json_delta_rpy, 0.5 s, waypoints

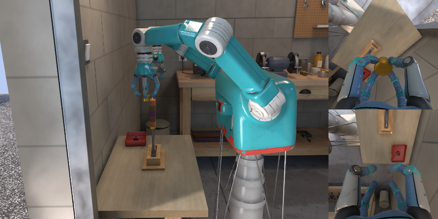R 434 -207 361, -1 0 -100, 68 -73 0, 44, tips 0 -28 123, 29 0 123, 0 29 123, -28 0 123. L 483 150 355, 0 0 -100, 7 100 0, 34, tips 0 24 122, 24 0 123, 0 -23 122, -23 0 122. Base. Camera 462 1248 604, -4 -96 -27, -100 5 -2

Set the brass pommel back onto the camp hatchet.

{"right": {"position": {"x": 0.2, "y": 0.5, "z": -0.4}, "rotation": {"roll": -0.1, "pitch": 0.1, "yaw": 0.0}, "thumb": {"thumb_x": 0.0, "thumb_y": -0.1, "thumb_z": 0.0}, "index": {"index_x": 0.1, "index_y": 0.0, "index_z": -0.1}, "middle": {"middle_x": 0.0, "middle_y": 0.1, "middle_z": -0.1}, "ring": {"ring_x": -0.1, "ring_y": 0.0, "ring_z": -0.1}}, "left": {"position": {"x": -20.8, "y": -109.7, "z": 33.4}, "rotation": {"roll": 0.0, "pitch": 0.1, "yaw": 0.0}, "grip": 0.15, "thumb": {"thumb_x": 0.0, "thumb_y": -13.7, "thumb_z": -5.8}, "index": {"index_x": -21.8, "index_y": 1.0, "index_z": -10.9}, "middle": {"middle_x": 0.0, "middle_y": 18.8, "middle_z": -8.8}, "ring": {"ring_x": 20.8, "ring_y": 1.0, "ring_z": -9.8}}}
